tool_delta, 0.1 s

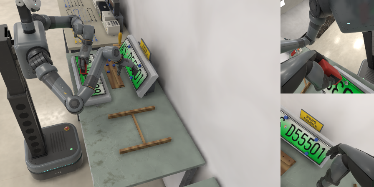R -6 943 1179, -3 100 9, 92 -1 38, 80, tips 17 -2 124, 28 95 125, 6 95 125, -17 95 121. L -289 962 1248, -2 100 -1, 10 1 100, 35, tips 19 -20 123, 26 -72 125, 6 -70 124, -14 -43 57. Base. Camera 1209, 6 69 72, 100 -9 0

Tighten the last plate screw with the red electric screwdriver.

R500500500500500500499t500500500i500500500m500500500r500500500 L500500499500500500484t507447473i498529489m500528486r500500500 B500500500
